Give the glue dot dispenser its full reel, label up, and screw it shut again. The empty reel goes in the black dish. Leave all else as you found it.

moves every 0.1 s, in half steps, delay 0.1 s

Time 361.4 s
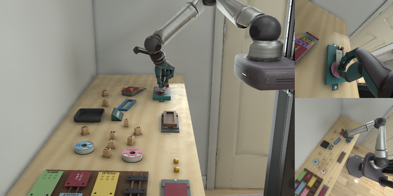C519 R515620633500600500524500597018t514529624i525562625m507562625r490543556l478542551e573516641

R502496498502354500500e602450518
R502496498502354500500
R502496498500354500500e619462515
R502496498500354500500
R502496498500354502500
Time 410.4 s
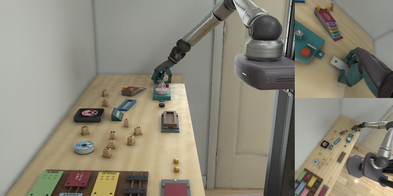C519 R517634686500600500400500509012t517527607i517565608m506543568r490540560l479539554e601524652

R501452496
R501440494m500501498
R501430475m500501498r499501499l500501499
R498422449500498500500
R497430413
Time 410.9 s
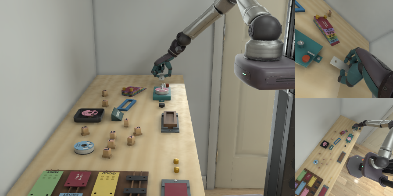C519 R517622681500600500400500508013t517527607i518565608m506544564r490542558l478541552e602515649

R495450383
R494472362500498500500
R494488352500496500500
R495496356
R497504364
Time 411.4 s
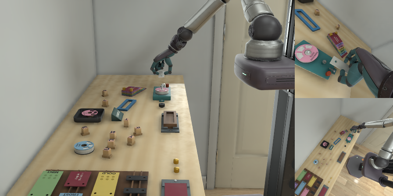C519 R516617655500600500400500507013t517527607i518565608m506544564r490542558l478541552e601501641

R497510386
R499518414500498500500
R499520445
R500520469
R499514486
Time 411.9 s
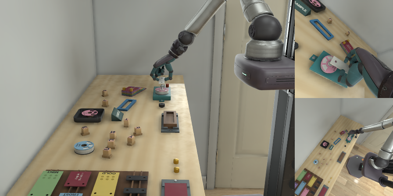C519 R515621642500600500400500506013t517527607i518565608m506544564r490542558l478541552e597499639

hold
hold
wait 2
R504500499500498500500
R506502501500496500500
R504504501
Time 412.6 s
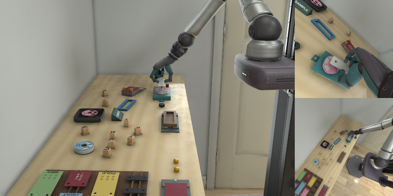C519 R515622641500600500400500505013t517527607i518565608m506544564r490542558l478541552e596500640

R504506499
R502508500
R502510500
R502512500
R502514498
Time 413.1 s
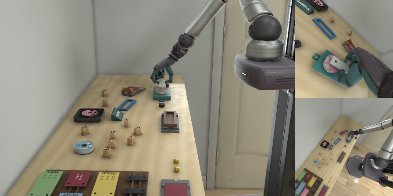C519 R516623642500600500400500504013t517527607i518565608m506544564r490542558l478541552e597502641

R500514498
R500514498
R500512500
R502510500
hold
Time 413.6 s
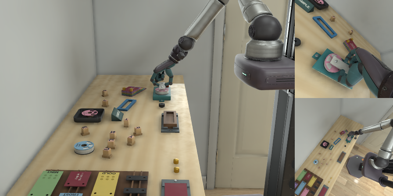C519 R516626642500600500400500504013t517527607i518565608m506544564r490542558l478541552e596504643

hold
R502500498
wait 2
Rt499501500i500497499
Rt501500500i500499500
Rt500498500i500502500
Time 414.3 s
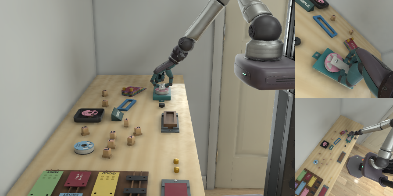C519 R516627642500600500400500504013t517527607i517566608m506544564r490542558l478541552e596505643

Rt500495500i500505500
Rt499491501i499510499m500499502r500500502l500500502
R502496500t499494500i499508500m500499506r500499504l501498503
R502490498i499504499m500499507l501499505
R502482498m500500506r500500504
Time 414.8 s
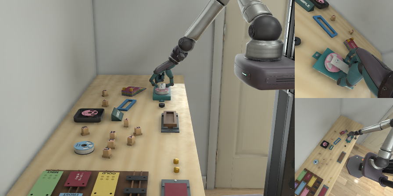C519 R516627642500600500400500504025t517519607i517575608m506543568r490541561l479540555e596504643

R502466498m500500504r500501503l500500503
R502452498r500500502
R500444500r500500502l500500502
R502448498m500500501
R502462498r500499501
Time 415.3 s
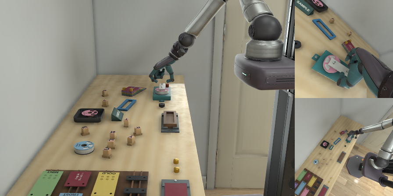C519 R516619642500600500400500504025t517519607i516575607m506543574r490541565l478539559e598498639

Rr500499501
hold
hold
hold
Ri500500501
Rt500499503i500503506m500500504
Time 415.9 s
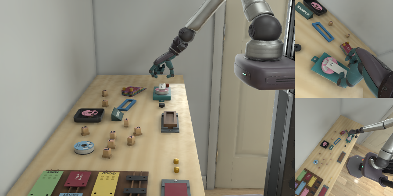C519 R516616641500600500400500504025t517519607i516575607m506543574r490540566l478539560e598496637

Rt502491513i501513515m499505523
Rt501480517i502524516m498524542
Rt499473512i504525509m500555544
Rt500479504i506513503m501556527
Rt498489499i506506499m502536507
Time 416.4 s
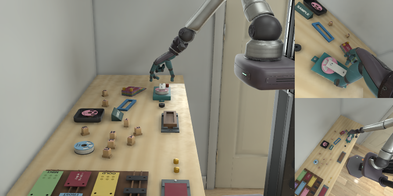C519 R516616641500600500400500504095t517490624i521604625m506597626r490540566l478539560e598496637

Rt498496499m501516500
Rm500506499
Ri500501500
R502498498500498500500t500505501i500492501m500494499
R500496490500488500500t500511501i500483501m500488500
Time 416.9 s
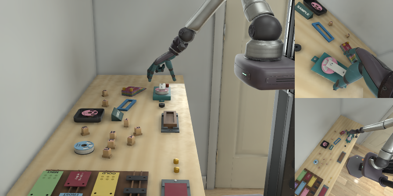C519 R516616641500600500400500503095t515491624i524600625m506602625r490540566l478539560e598496637

R500492480500474500500t500514501m500487500
R499490464500464502500t500513500i500488500m500487500
R499492447500458502500t500512500i500487500m500488500
R498494429500458500500t500512500i500487500m500488500
R497496413500456500500t500513500i500494500m500488500
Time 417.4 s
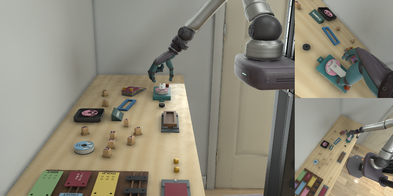C519 R515615634500600500402500482057t515509624i524579625m506584625r490540566l478539560e601498639

R495498403500456500500i500495500m500495500
R493498397500456500500t500503500m500495500
R495500395500456500500t500502500m500497500
R495502395500456500500t500502500r500500499l500500499
R495512397500456500500r500500501l501500500
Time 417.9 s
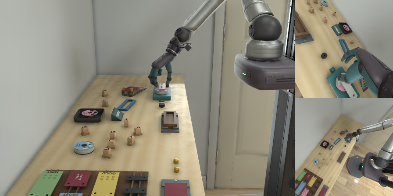C519 R514615613500600501413500451041t515519624i524574625m506575625r490540565l478539559e597499640

R497522405498458500500t500504500i500498500m500498500r500500499
R496534421498458500500t499500500i499500500m501500500r500500501
R498542441498458500500t500499500i500501500
R499544464500456500500i500501500e464552522
R500538480500458500500e471548520
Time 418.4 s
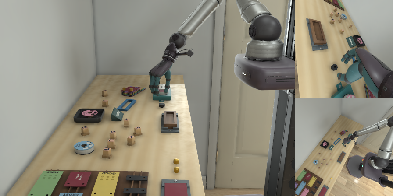C519 R513621600500600500428500430040t515519624i524574625m507575625r490540566l479539560e589507643

R502526489500470500500
hold
hold
R502500500
hold
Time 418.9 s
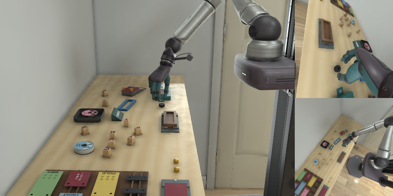C519 R513625599500600500438500422040t515519624i524574625m507575625r490540566l479539560e586511644

hold
R502512498t500501500
R503526495t500505499i500498500m499498500r500500499l500500499
R503536495t500502500l500499500
R504538497t500504500
R504532499t500499500i500501500m500501500
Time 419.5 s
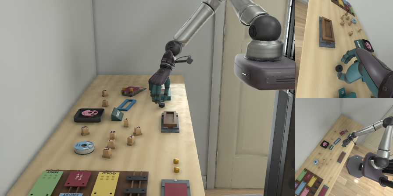C519 R513629599500600500438500422036t515522624i524573625m506573625r490540566l479539559e585515645

R504524499i500499500m500499500r500500501
R502514500
Ri500499500m500499500
Rl500501500
hold
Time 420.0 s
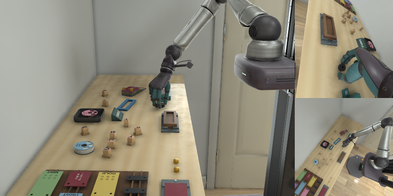C519 R513633599500600500438500422036t515521624i524572625m506572625r490540566l479539560e584517646

hold
Rt500504500i500496500m500496500
hold
Rt500504500i500495500m500496500
Rt500503500i500495500m500496500
Rt500503500i500495500m500496500
Rt500503500i500495500m500496500
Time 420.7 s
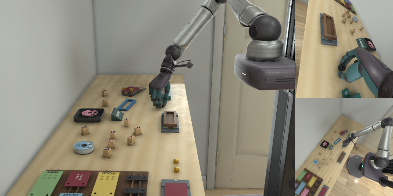C519 R513633599500600500438500422025t515526624i524565625m506567625r490540567l479539560e584517646

Rt500503500i500495500m500496500
Rt500499500i500501500m500496500
Ri500501500m500495500
Rt500501500i500498500m501500500
Rt500509499i499494499m500498499r500500498l500500499
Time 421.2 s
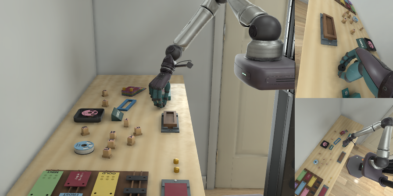C519 R513633599500600500438500422022t515525624i524563626m506561625r490540567l479539560e584517646

Rt501513497i499492498m500497498r500500497l501500497
R502494500t501511497i499494498r500500497
R502486500t502512497i499493498m500495498r500500497l501501497
R502476498t502513497i499492498m500494498r500500497
R502464498i499491497r500500497l500500498
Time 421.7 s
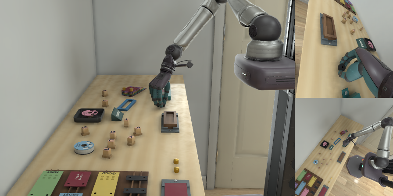C519 R513631599500600500438500422018t515528624i524562626m506561625r490540562l479540556e584516646

R502456500500490500500t502515496i498490497m499494497r500500497l500500498
R500448500500474500500l500500498
R501444506500460500500t502516496r500501497l500501498
R502436518500452500500l500501498
R504436538500448500500t502517495i499490497r500501498l500501498
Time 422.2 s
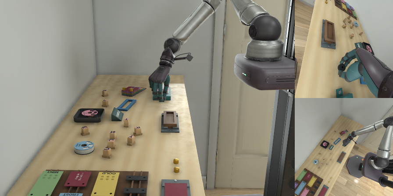C519 R513622600500600500452500412018t515528624i524562626m505560624r490541558l478541553e587512645

R506444562500448500500t502518495i499489497m500494498r500501498
R507458582500448500500t502520494i498488496m500493498
R507474595500448500500r499501499
R508486600500446500500m500493497r499502499
R508494600500446498500
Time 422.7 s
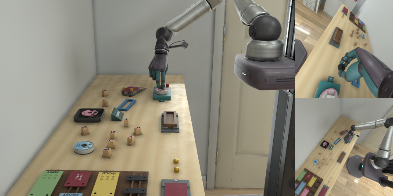C519 R514614613500600500482500402017t515529624i524562626m506560625r490542556l478541551e589516647

R507500595500446498500
R507506584500448498500
R505510566500448500500
R506516548502448500500
R504516530502454500500
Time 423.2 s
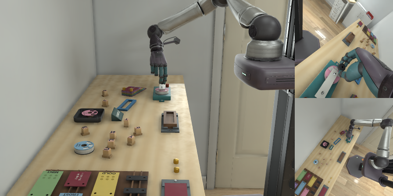C519 R515615631500600499521500402017t515529624i524562626m506560625r490543556l478542551e583523648

R503516516
R503512505
hold
hold
hold
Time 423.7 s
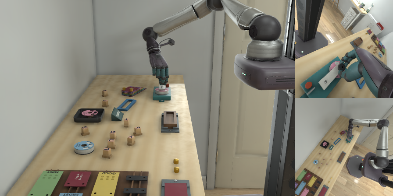C519 R515618633500600500534500406017t515529624i524562626m506560625r490543556l478542551e580526648

hold
R499498496
R499500494
R499502494
R499504494
R501506496
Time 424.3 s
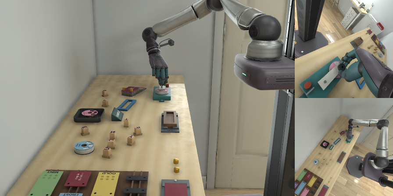C519 R515618633500600500534500406017t515529624i524562626m506560625r490543556l478542551e579526648

R502508498
R502508498
R502508500
R502508498
R502506498
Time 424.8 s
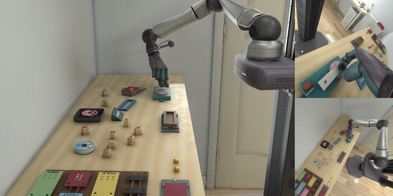C519 R515620633500600500534500406017t515529624i524562626m506559624r490543556l478542551e578527648

R502504498t503520494i498487495m500495498
hold
hold
R502502500500546500500t504526491i497484494m500492497
R502502500500592500500t504527490i497483494
R502502500500630500500t504528490m500491497e604466520
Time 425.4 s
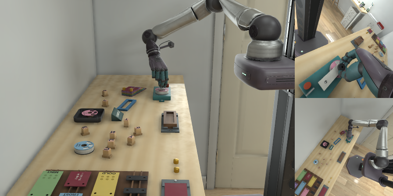C519 R515620633500600501517501401016t515529624i525561625m506559624r490543556l478542551e582526649

R502502500500646500500
R502502500498652502500
R502502502498654502500
R502502502498656502500t506529489
R504502499498656500500
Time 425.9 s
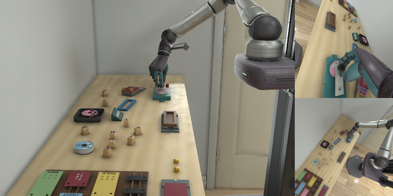C519 R514620633500600501434501424016t513528624i525560625m506559625r490543556l478542551e600514648

R504502497498656500500
R504502497500656500500
R504502497500656502500t509530488e382398393
R506502499502654502500
R506502501502652502500e354440376
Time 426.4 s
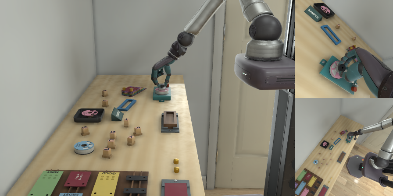C519 R514620633500600499402501518016t511528624i525558625m506559625r490543556l478542551e587493632

R506502499504648499500t512530488
R506502499504644499500e374484393
R505502497504642497500
R504502497502644498500e416520446
R503502495500648498500t511530489i496486494m500492496
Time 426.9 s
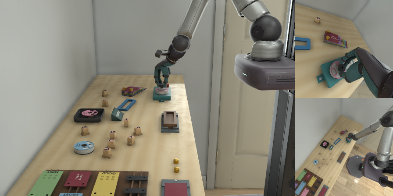C519 R515620634499600500460500592016t513528624i525559625m506558625r490543556l478542551e564489613

R503502493500652498500
R502502491500654498500
R500502492500654498500m499494497
R500502492498654500500
R499502494498654500500
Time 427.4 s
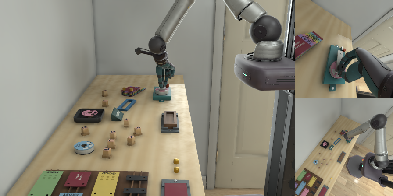C519 R516620633500600501564500576016t516528624i524561626m505558624r490543556l478542551e553499612

R499502496498656500500
R497502496498656500500i497482493e491568555
R498502498498654500500e519574582
R498502498498654500500e551582612
R498502500498654500500e584590630
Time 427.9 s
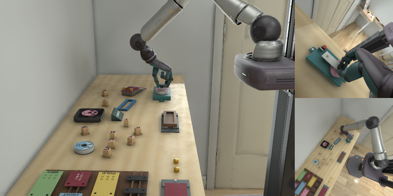C519 R515620632499600501600501494016t518529624i524562626m505558624r490543556l478542551e553512624

R500502502498656500500t504528489e611592635
R500502502498656500500e634592628
R502502502498656500500e654590616
R502502502498656500500e669590600
R502502502496656501500e680588582
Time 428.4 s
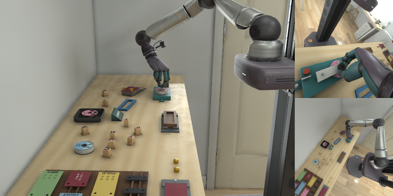C519 R515621632500600502547502412016t517529624i524562626m505558624r490543556l478542551e578528648

R502502502496656503500t504529489m501495498e675556556
R502500502498656502500
R502500502498656502500
R504502501498656502500e604430489
R504502499498654502500e563398471
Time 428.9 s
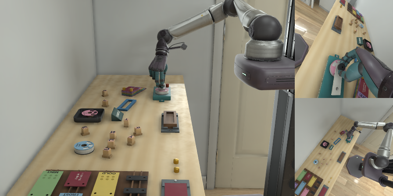C519 R514621633501600502439502421016t516529624i524562626m506559624r490543556l478541551e606528654

R504504497498646502500
R505504495498638502500
R505504495499624504500
R504500497499590504500
R504500499501554504500t504528490i497486495m499489495
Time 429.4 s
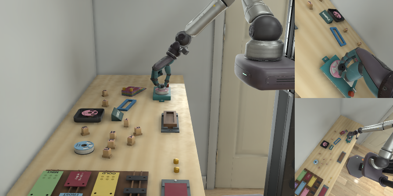C519 R515621633501600500400501491016t513529624i524561625m506560624r490543556l478541551e596499639

hold
hold
hold
hold
Rt505521493i498489496m500491496
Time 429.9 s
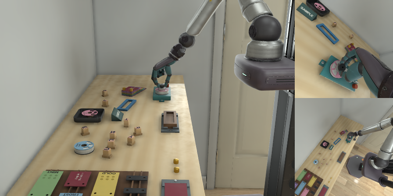C519 R515621633500600500400500507016t512529624i523561625m506560624r490543556l478541551e591495635

R502502498500498500500t502507499i499496499m500497499
Rt500499500i500501500m500501500
R502502498500494500500t500497500i500503500m500503500
R501504494500464498500t500496500i500505500m500505500
R501502494500428498500t502494500i500509500m500509500r500498504l500499502e615616595
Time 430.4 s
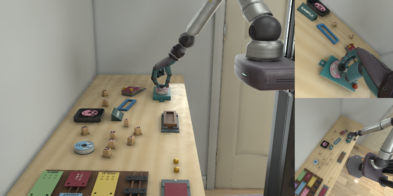C519 R515621633500600500400500502023t512525624i524564625m506563624r490543556l478541551e593497637

R502498500500396500500t503495500i500506500m500510501r500499504l501498505
R504492507500372502500t503499500m500505501r500498507l500499504e616702601
R504490509499360504500r500500504
R503492505499352504500r500501503l500500502
R502496502496348503500r500500502
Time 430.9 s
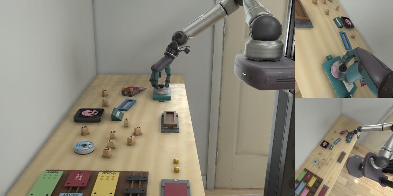C519 R515621633501600501430502428033t515522624i524570625m506571625r490541563l478540556e610531655

R502498498498346500500r500500502
R502498498498346498500l501500502
R501496496498346498500r500500501
R501496496498346498500r500499501
R501496496500346498500l500499501
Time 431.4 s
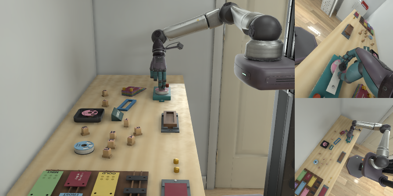C519 R515621633499600500526501403033t515523624i524570625m506571625r490541565l479540559e588542654

R501496496502346498500r500499501
R499496496502346498500e392468452
R500496498502346498500e406442448
R500496498502346498500e417426445
R500496498502346498500
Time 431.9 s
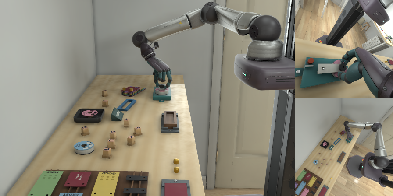C519 R515621633499600500596501473033t515523624i524570625m506571625r490540566l478539559e568536645

R502496498502346498500
R502496498502346498500
R502496498502346500500
R502496498502346500500e527442494
R502496498502346500500
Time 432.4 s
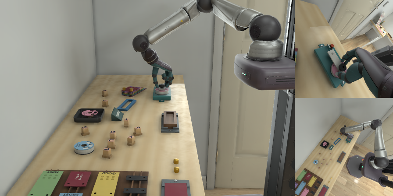C519 R515621633499600500572501569033t515523624i524570625m506571625r490540566l478539559e566523641

R502498498502346500500
R502498498502346500500e576444513
R503498495502348500500
R503498495500348500500e608452519
R503498495500346500500
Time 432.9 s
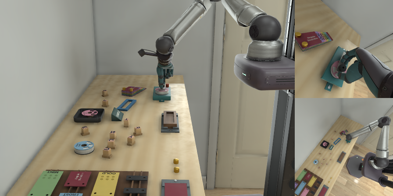C519 R515621633500600500487500599033t515523624i524570625m506571625r490540566l478539559e581512643

R504498497500346500500e623460512
R504496497500346500500
R505496497500346502500
R504496499500348502500
R502496500500350502500
